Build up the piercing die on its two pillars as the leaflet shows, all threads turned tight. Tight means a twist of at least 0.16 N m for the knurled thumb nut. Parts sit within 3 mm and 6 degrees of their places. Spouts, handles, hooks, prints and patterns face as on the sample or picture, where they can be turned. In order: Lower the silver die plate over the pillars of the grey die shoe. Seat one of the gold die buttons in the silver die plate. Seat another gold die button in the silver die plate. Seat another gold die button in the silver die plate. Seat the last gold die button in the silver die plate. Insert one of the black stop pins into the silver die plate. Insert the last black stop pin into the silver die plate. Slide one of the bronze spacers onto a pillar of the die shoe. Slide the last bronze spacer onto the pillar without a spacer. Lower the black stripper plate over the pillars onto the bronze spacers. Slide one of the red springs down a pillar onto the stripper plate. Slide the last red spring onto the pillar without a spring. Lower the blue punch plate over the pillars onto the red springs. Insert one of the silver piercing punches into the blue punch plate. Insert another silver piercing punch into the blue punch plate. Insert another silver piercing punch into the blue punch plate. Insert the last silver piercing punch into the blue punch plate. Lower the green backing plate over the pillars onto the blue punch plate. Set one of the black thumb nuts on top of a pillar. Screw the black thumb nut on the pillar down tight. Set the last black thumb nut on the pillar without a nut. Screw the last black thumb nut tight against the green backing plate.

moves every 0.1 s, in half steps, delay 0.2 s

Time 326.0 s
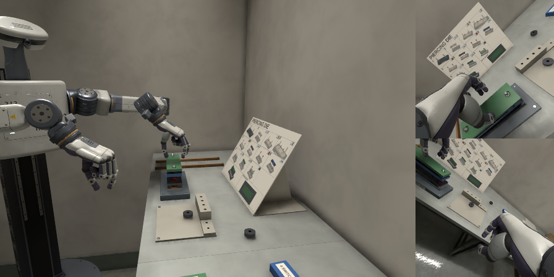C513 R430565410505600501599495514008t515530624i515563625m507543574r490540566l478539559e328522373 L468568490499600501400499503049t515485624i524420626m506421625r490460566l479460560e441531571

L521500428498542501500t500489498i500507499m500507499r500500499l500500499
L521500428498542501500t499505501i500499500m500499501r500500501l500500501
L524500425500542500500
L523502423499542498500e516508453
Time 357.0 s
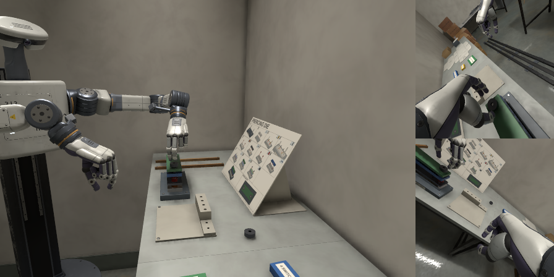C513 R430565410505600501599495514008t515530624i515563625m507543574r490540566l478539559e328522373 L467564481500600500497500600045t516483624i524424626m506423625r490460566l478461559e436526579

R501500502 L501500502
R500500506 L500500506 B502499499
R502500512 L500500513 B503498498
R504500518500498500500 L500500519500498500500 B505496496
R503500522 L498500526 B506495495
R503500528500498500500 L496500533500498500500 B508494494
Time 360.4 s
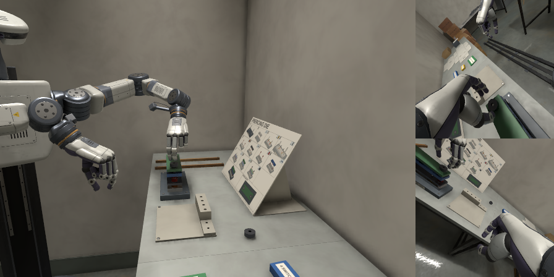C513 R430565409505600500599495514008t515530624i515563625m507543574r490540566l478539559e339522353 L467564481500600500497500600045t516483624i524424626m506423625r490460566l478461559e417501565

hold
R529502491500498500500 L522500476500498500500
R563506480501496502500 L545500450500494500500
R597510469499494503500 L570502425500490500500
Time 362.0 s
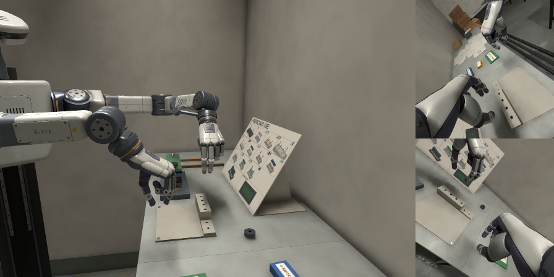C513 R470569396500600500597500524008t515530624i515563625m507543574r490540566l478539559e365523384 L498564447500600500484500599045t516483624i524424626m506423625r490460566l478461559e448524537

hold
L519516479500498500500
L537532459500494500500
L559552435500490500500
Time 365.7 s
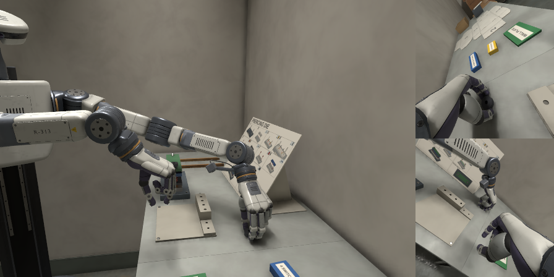C513 R470569396501600500597499524008t515530624i515563625m507543574r490540566l478539559e365523384 L529600413500600500467499594029t515476625i524431625m506434625r490460566l479461560e456543481

Lm500504498r500500497
Lt501494499i500503500m500503499r500500497l501499498
Ll500500498
Lr500500497l500500498
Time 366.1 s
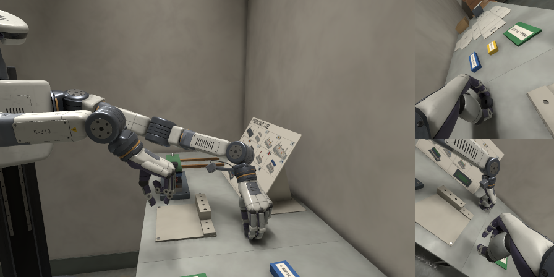C513 R470569396501600500597499524008t515530624i515563625m507543574r490540566l478539559e365523384 L529600413500600500467499594025t515474624i524435625m506434625r490460562l479460556e456543481

Lr500499498l500500498
hold
L500496500
L500488500
L496470508
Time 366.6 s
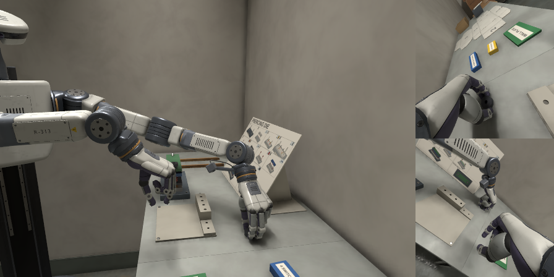C513 R470569396501600500597499524008t515530624i515563625m507543574r490540566l478539559e365523384 L529600413500600500467499594025t515474624i524435626m506434625r490459559l479460554e457543481

L487452519
L475434540e509480594
L462422558i499504499r500499499l500499499
L454416572t501492499m500504499
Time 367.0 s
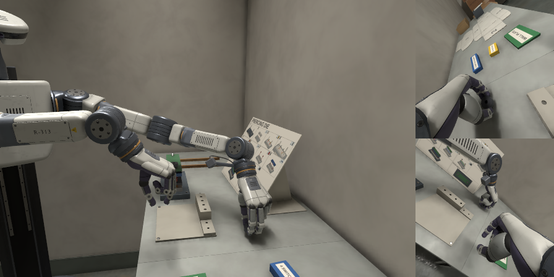C513 R470569396501600500597499524008t515530624i515563625m507543574r490540566l478539559e365523384 L527593416500600501467499594025t515474624i524434626m506434625r490459559l479460553e458541490

L451414575t501491498i499504498r500499498l500499499
L451414575l500499499
L450418579r499499498l500499499
L445430585t501492498
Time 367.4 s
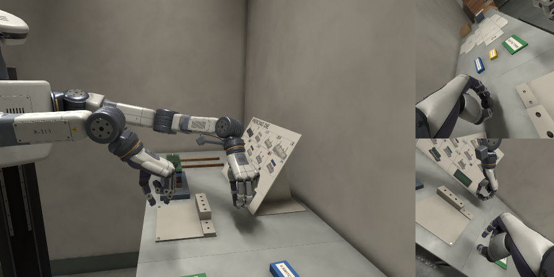C513 R470569396501600500597499524008t515530624i515563625m507543574r490540566l478539559e365523384 L520579428500600501466500594025t515474625i524435625m506434625r490458558l478459552e457535512

L442444592
L437462598
L435478603
L433490604
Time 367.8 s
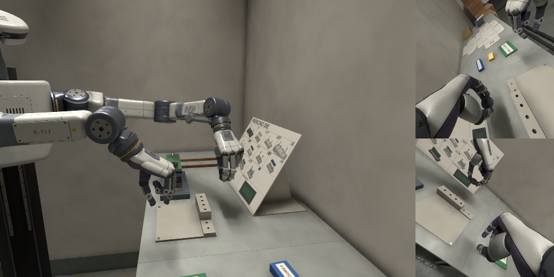C513 R470569396501600500597499524008t515530624i515563625m507543574r490540566l478539559e365523384 L508566447501600501466500594025t516474624i524434625m507434625r490457556l478458552e450526533

L433496606
L433498604e417422588
L435500605e413428576
L435498603e409442569
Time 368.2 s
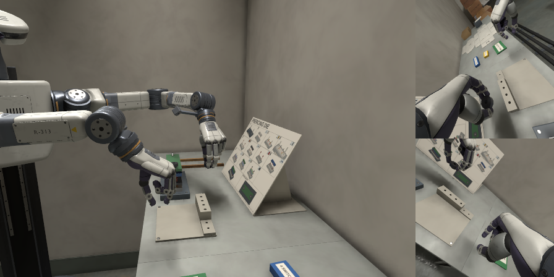C513 R470569396501600500597499524008t515530624i515563625m507543574r490540566l478539559e365523384 L495565466500600501467499594025t516474624i524434625m507434625r490457556l478458552e437511551

L435500605
L433500604t500494499
L433500604t500493498
L434498601t500493499
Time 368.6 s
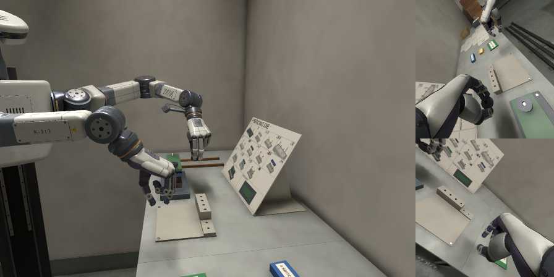C513 R470569396501600500597499524008t515530624i515563625m507543574r490540566l478539559e365523384 L485565483500600500467500594025t516474624i524434625m507434625r490457556l478458552e419501564

L435498603t500492498
L435500603
L434500601
L441502591
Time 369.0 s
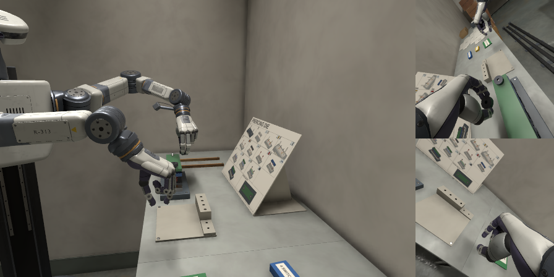C513 R470569396501600500597499524008t515530624i515563625m507543574r490540566l478539559e365523384 L472565503500600500466500594025t515474624i524435625m506434625r490457556l478458552e399498572

L455504569l500500499
L472510545
L487516523
L496516508
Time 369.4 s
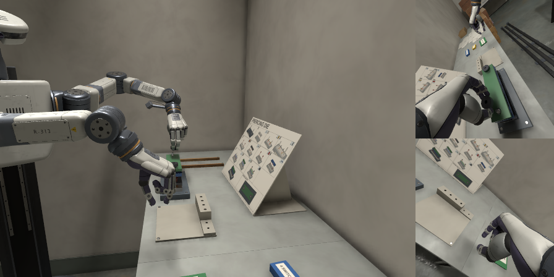C513 R470569396501600500597499524008t515530624i515563625m507543574r490540566l478539559e365523384 L462565518500600500466500594025t515474624i524435625m506434625r490457556l478458551e384500575

hold
L500504500
L500500500
hold
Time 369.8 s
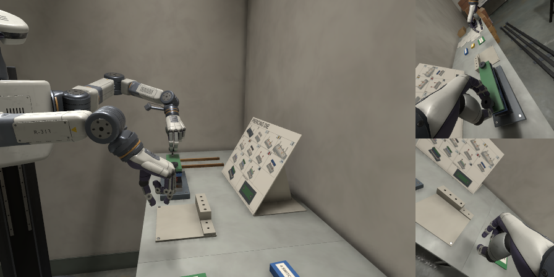C513 R470569396501600500597499524008t515530624i515563625m507543574r490540566l478539559e365523384 L461568520500600500467499594025t515474624i524435625m506434625r490457556l478458551e383501575

hold
L500504500
L500508500
L500512500
L500510500
L500510500
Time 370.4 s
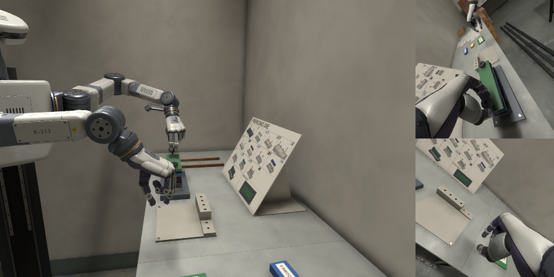C513 R470569396501600500597499524008t515530624i515563625m507543574r490540566l478539559e365523384 L461569520500600501467499594025t515474624i524435625m506434625r490457556l478458551e384501575

L500508500
L500506500
hold
hold
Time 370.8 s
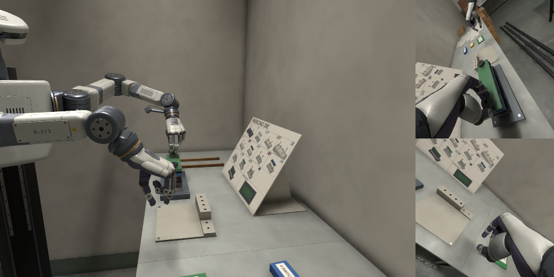C513 R470569396501600500597499524008t515530624i515563625m507543574r490540566l478539559e365523384 L461571520500600500467499594025t515474624i524435625m506434625r490457556l478458551e384502576

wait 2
Lt500496499i500502500m500502499
Lt500501500i500501500m500501500
Lt500502500i500498500m500498500
Lt500504500i500496500m500496500
Lt500507500i500491500m500491500r500501502l500501501
Li500493500r500501504l501503503
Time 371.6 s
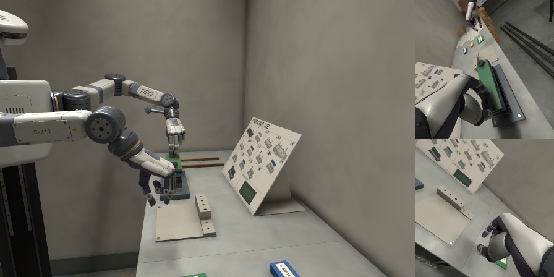C513 R470569396501600500597499524008t515530624i515563625m507543574r490540566l478539559e365523384 L461571520500600500467499594032t515477624i524431625m507431625r490457556l478458551e384502576

Ll501501504
Lt500501500m500499500r500501506l501501503
Ll501501505
Lr500501504e494526506
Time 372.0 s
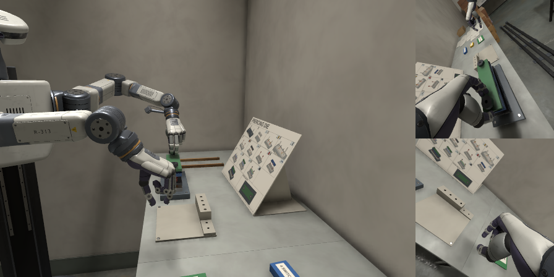C513 R470569396501600500597499524008t515530624i515563625m507543574r490540566l478539559e365523384 L461571520500600501467499594042t515482624i524425625m507424626r490459561l478460555e384502576

Lr500500502l500500504e490546509
Lr500500502l500500502e492558509
Le492560509
L507502496500498500500e502554506
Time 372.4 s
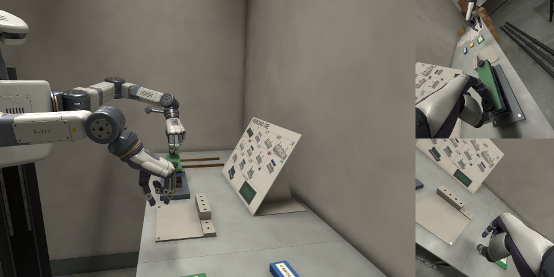C513 R470569396501600500597499524008t515530624i515563625m507543574r490540566l478539559e365523384 L461571520500600500467500594042t515482624i524425625m507424626r490459565l478461559e383508577

L526504483500494500500
L543508471500490500500
L544504461500488500500
L528502455500486500500
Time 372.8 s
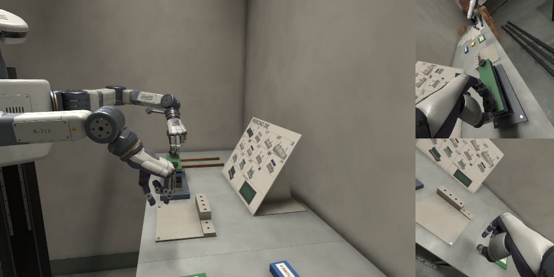C513 R470569396501600500597499524008t515530624i515563625m507543574r490540566l478539559e365523384 L464572518500600500464500593045t515484624i524425625m507424626r490459566l478461560e386515577

L500500454500486500500t501494500
L478498463500486500500t504493500
L460498479500486500500t507493500
L454500500500484500500t511497500
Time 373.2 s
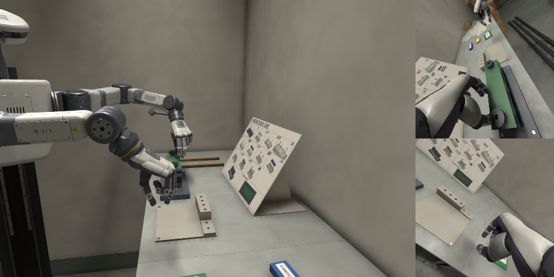C513 R470569396501600500597499524008t515530624i515563625m507543574r490540566l478539559e365523384 L467572510500600501455499589039t507478623i524425625m507424626r490459566l478461560e391512576

L460502526500484500500t511503501
L479504545500484500500t508508502
L504504551500484500500t503510502
L527504544500486500500t498511501
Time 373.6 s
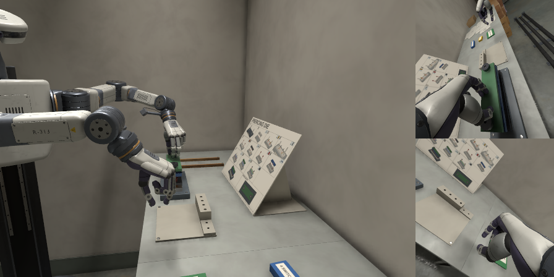C513 R470569396501600500597499524008t515530624i515563625m507543574r490540566l478539559e365523384 L461572513500600501448499585034t521474623i524425625m507424626r490459566l478461560e383509577

L543502524500486500500t494509501
L549502503499486498500t493505500
L542500480499486498500t492498500
L526500462499486498500t491492500
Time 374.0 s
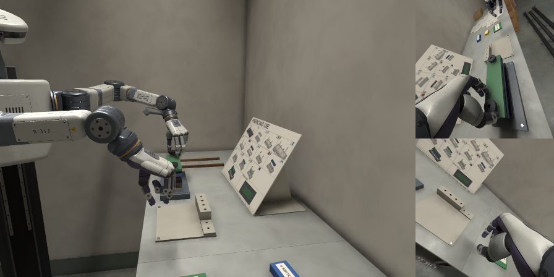C513 R470568396501600500597499524008t515530624i515563625m507543574r490540566l478539559e365523384 L466572518499600501440499580052t522492625i524425625m507424626r490459566l478461560e384509577

L502500455500486500500t495487500
L480500458500486500500t501485500
L461500477498486501500t508486500
L451500499498484501500t514492500e453486503
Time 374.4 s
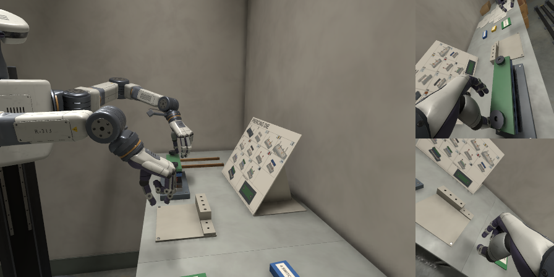C513 R470569396501600500597499524008t515530624i515563625m507543574r490540566l478539559e365523384 L469572512500600501433499574044t502483623i524425625m507424626r490459566l478461560e389505576

L459502528500484500500t513502501e442490504
L477504545500484500500t509508502
L504504551500486500500t504512502
L526504546500486500500t498514502
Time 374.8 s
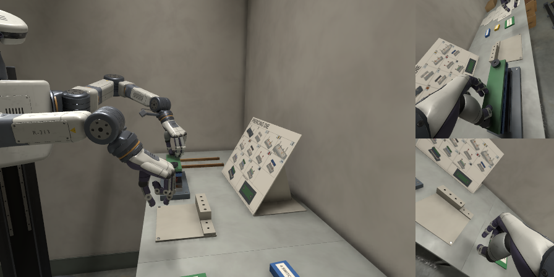C513 R470569396501600500597499524008t515530624i515563625m507543574r490540566l478539559e365523384 L462572515500600500426500567031t523471623i524425625m507424626r490459566l478461560e381502576

L543504530500486500500t493513502
L551504509502486499500t487507501
L545502483500486500500t487498500
L528500464499486498500t490490499
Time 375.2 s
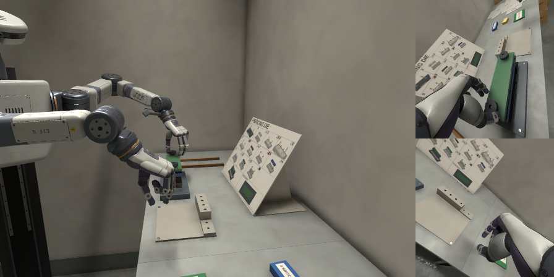C513 R470568396501600500597499524008t515530624i515563625m507543574r490540566l478539559e365523384 L467572520499600500420499561055t522494625i524425625m507424626r490459566l478461560e382502576

L502500455499486498500t496486499
L479498461499486498500t503485500
L459498477500486500500t511487501
L451500499500484500500t514495502
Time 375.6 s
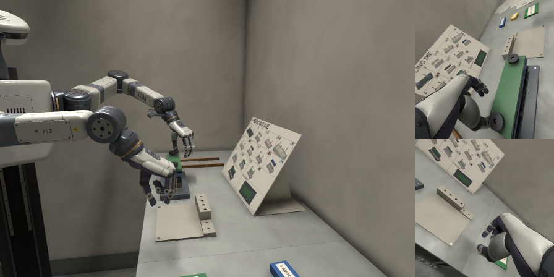C513 R470569396501600500597499524008t515530624i515563625m507543574r490540566l478539559e365523384 L470572513500600500415500553036t502476622i524425625m507424626r490459566l478461560e388497574

L457502524501484502500t514505502e451492503
L474504544501484502500t509512503
L501506554500484500500t503516503
L524506549500484500500t497517502
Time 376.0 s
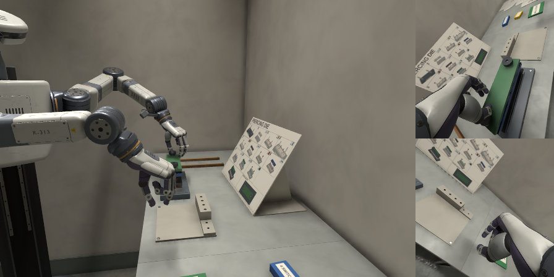C513 R470569395501600500597499524008t515530624i515563625m507543574r490540566l478539559e365523384 L464572515500600500411500546029t523468622i524425625m507424626r490459566l478461560e381495574

L542504533500484500500t490514501
L550504511502486499500t487505500
L546502485502486499500t487495500
L529500465499486498500t491487500
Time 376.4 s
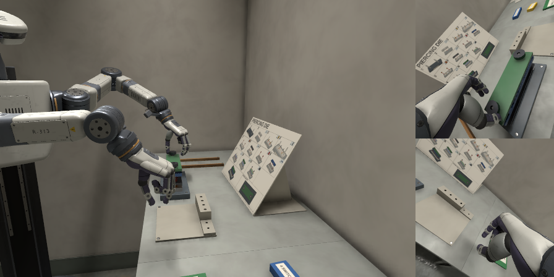C513 R470568396501600500597499524008t515530624i515563625m507543574r490540566l478539559e365523384 L470573521499600500406499535058t517498624i524425625m507424626r490459566l478461560e383496574

L504500453499486498500t498483500
L478500452499486498500t506483501
L456500468500486500500t515487501
L444502495501484502500
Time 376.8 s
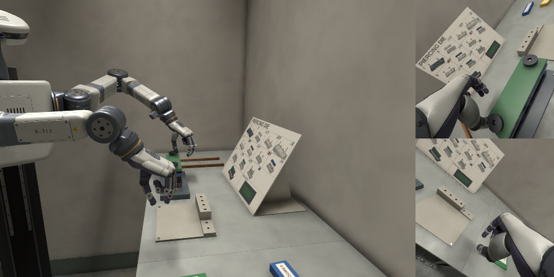C513 R470569396501600500597499524008t515530624i515563625m507543574r490540566l478539559e365523384 L472573516500600500404500529038t500478622i524425625m507424626r490459566l478461560e388497574

L449502531500484500500t513507502e437502508
L465502549500486500500t507510502
L482502542t502511502
Lt496510502
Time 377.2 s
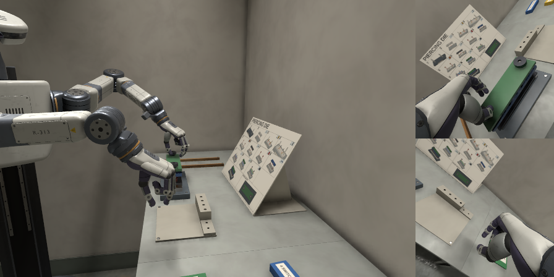C513 R470568396501600500597499524008t515530624i515563625m507543574r490540566l478539559e365523384 L462573518500600500402500519037t524476624i524425625m507424626r490459566l478461560e380497575

Lt494507501
Lt495502500
L499500498t496495499i500502500m500503499
L499500485t497493499
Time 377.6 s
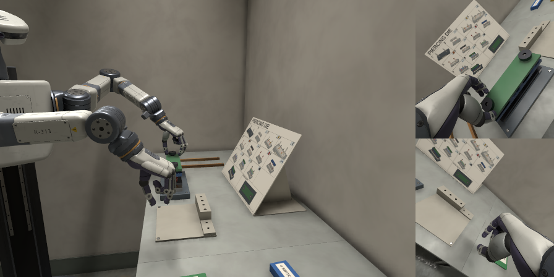C513 R470569396501600500597499524008t515530624i515563625m507543574r490540566l478539559e365523384 L462573520500600500402500518045t518484625i524425625m507424626r490459566l478461560e378497575

L502498468t498498500i500501500m500501500
L510498491t500494499i500502500m500502500
L515500541t502483496i499507498m499507498r500500497l501499498
L501502567t502473492i499512497m499512496l501500497e465444484
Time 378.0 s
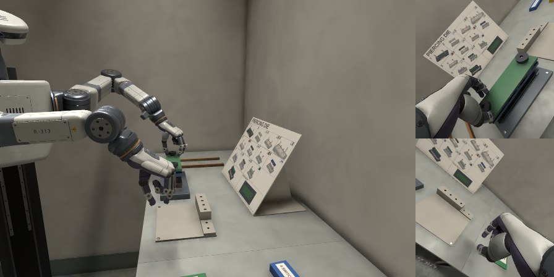C513 R470569396501600500597499524008t515530624i515563625m507543574r490540566l478539559e365523384 L463573517499600500402499519038t517480625i524428625m507428625r490459566l478461560e381497575

L490500554t497471492i499511498m500510497r500500497l501500497e472434480
L493502523t495500500i501495502m501495502r500501500l501500500e489456485
Lt498514503i501492502r500500502l500500502e498484494
Lt498520505i501491502m500492503r500500502
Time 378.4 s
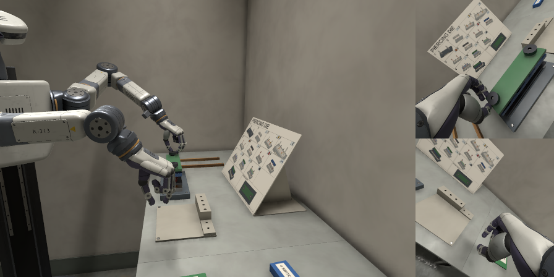C513 R470568396501600500597499524008t515530624i515563625m507543574r490540566l478539559e365523384 L462573526500600500402500518011t516461620i523436624m506436623r490460563l479461557e376488572

Lt500507501i500497500r500500502
Lt501501500l500500501
L501500502t501498500i500501500
Lt500499500
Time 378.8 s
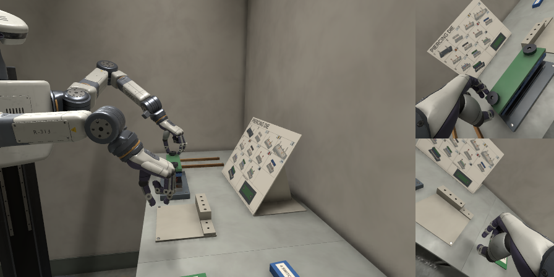C513 R470569396501600500597499524008t515530624i515563625m507543574r490540566l478539559e365523384 L462573525500600500402500519036t515479624i524428625m506429625r490460566l479461559e376488572

hold
L502500499 B502499502
L504500499500502500500 B504498505
L505500496 B505497508
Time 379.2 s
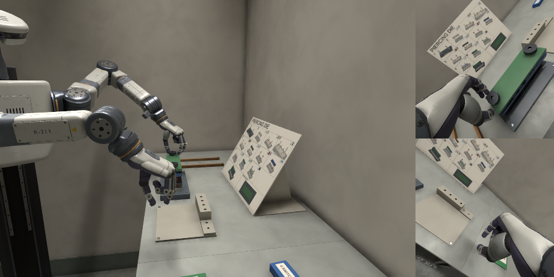C513 R470569396501600500597499524008t515530624i515563625m507543574r490540566l478539559e365523384 L462573526500600500402500518035t515478624i524429625m506429625r490460566l478461559e376488572

L506500494500504500500 B506496510
L506500494500506500500 B508495512
L507500496500506500500 B510494513
L510500493500506500500 B511493515
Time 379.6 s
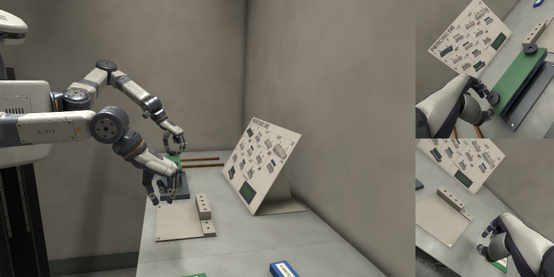C513 R473568397501600500596499527008t515530624i515563625m507543574r490540566l478539559e368523382 L462573526500600500402500518035t515478624i524429625m506429625r490460566l478461559e375488570

L512500492500508500500 B512493517
L512500492500508500500 B513492518
L513500494500510500500 B513491519
L514500491500510500500 B514490520
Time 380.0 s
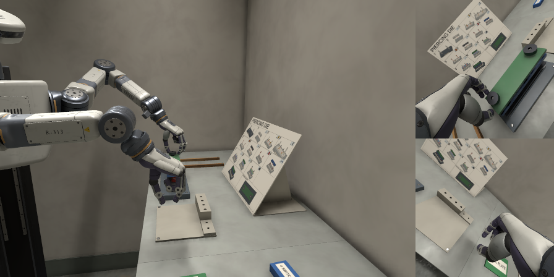C513 R477569399501600500595499531008t515530624i515563625m507543574r490540566l478539559e373523379 L462573525500600500402499518035t515478624i524429625m506429625r490460566l478461559e374487567

L514498491500510500500 B514491521
L516500491500508500500 B514490521
L518502492500508500500 B514490521
L517500493500508500500 B514490520
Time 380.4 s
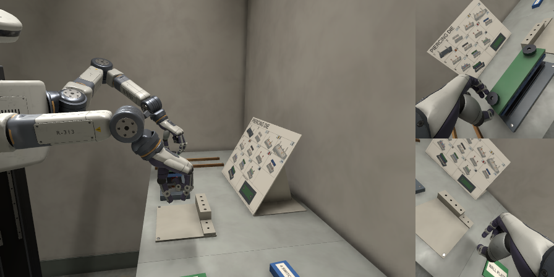C513 R482569401501600500593499537008t515530624i515563625m507543574r490540566l478539559e379523375 L462573525499600500402499518035t515478624i524429625m506429625r490460566l478461559e373486562

L517500493500510500500 B513490519
L517500493500510500500 B512490518
L515500493500508500500 B511491517
L515500495500506500500 B510491516
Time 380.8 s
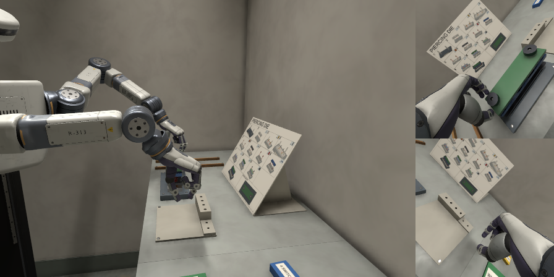C513 R485569403501600500591499541008t515530624i515563625m507543574r490540566l478539559e384523372 L462573524499600500402499519035t515478624i524429625m506429625r490460566l478461559e372486558

L513500496500506500500 B509492515
L511500496500506500500 B508493513
L511500496e508508504 B506494511
L510500497500504500500e506510504 B505495508
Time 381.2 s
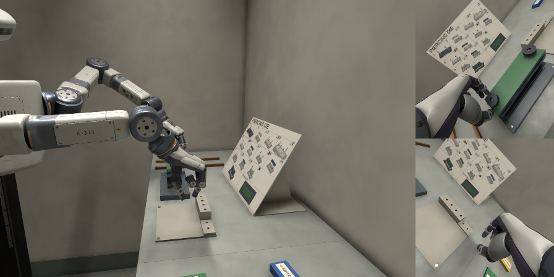C513 R488569405501600500589499546008t515530624i515563625m507543574r490540566l478539559e389523369 L462573524499600500402499519035t515478624i524429625m506429625r490460566l478461559e371486556

B504497506
L504500499 B502498504
hold
hold
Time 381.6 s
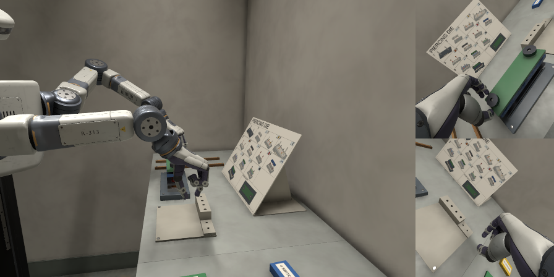C513 R489569406501600500588499547008t515530624i515563625m507543574r490540566l478539559e390523368 L462573524499600500402499519035t515478624i524429625m506429625r490460566l478461559e370487555

hold
hold
L499500498500498500500t500501500i500499500m500499500
L495500491500490500500t500504500i500496500m500496500
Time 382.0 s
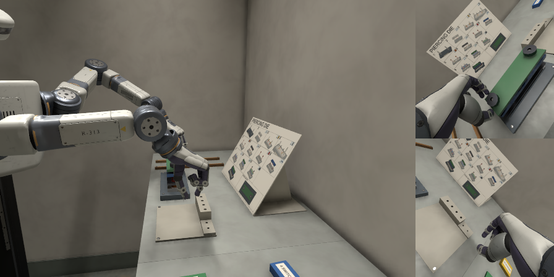C513 R489569406501600500588499547008t515530624i515563625m507543574r490540566l478539559e390523369 L462573524499600500402499519035t515478624i524429625m506429625r490460566l478461559e370488555

L493500483500480500500
L491498478499474498500
L494498475499474498500t500498500i500501500m500501500
L506498467499482498500t501490499i499505500m500505499r500500499l500500499
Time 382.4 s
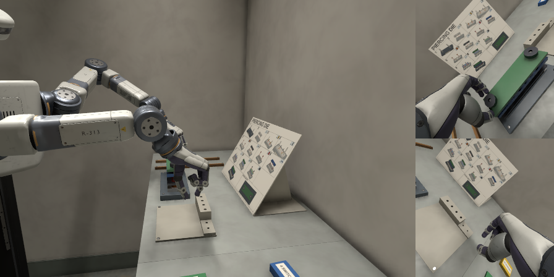C513 R489569406501600500588499547008t515530624i515563625m507543574r490540566l478539559e390523369 L461573522500600500400500509042t515481624i524425625m506425625r490460566l478461559e370488555

L518500465t500497500i500504500m500504500r500500501l501500500
L519500506t500490498i500505499m500505499r500500499l501500499
L508500556t500501500i501500500m500500501r500500501l500500501
L480500567i500499500m500499500
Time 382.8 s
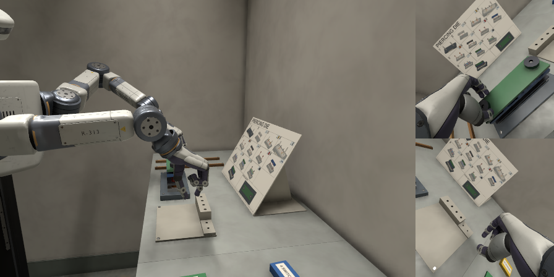C513 R489569406501600500588499547008t515530624i515563625m507543574r490540566l478539559e390523368 L463573517500600500400500501033t516477624i524430625m506430625r490460566l479461559e373491556

L461500542t492498500
L465502471t495497500
L486500423t499499500e514530510
L517500423e545534515
